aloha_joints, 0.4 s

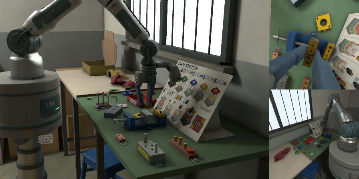R joints -10 47 93 0 40 56, 620 104 106, 0 0 -100, 72 70 -1, 24. Torso joints 246. Base. Camera 1056 -1119 509, -37 90 -25, 92 38 1
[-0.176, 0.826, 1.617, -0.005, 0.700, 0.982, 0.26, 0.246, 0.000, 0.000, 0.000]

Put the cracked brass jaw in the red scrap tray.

[-0.247, 0.799, 1.673, -0.005, 0.671, 1.039, 0.13, 0.246, 0.000, 0.000, 0.000]
